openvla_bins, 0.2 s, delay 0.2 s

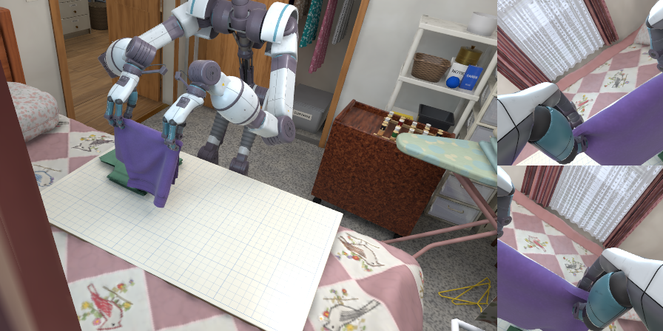R -439 -152 1273, -17 84 51, -41 41 -81, 5, tips 22 47 151, 30 73 154, 6 74 153. L -247 -76 1215, -16 84 51, 40 -42 81, 3, tips 22 -49 151, 30 -72 154, 6 -73 154. Base. Camera 978, 14 -81 -57

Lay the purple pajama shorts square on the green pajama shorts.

99 122 129 127 126 128 0 128 128 128 128 128 128 128 128 128 99 122 129 127 127 128 0 128 128 128 128 128 128 128 128 128 128 128 128
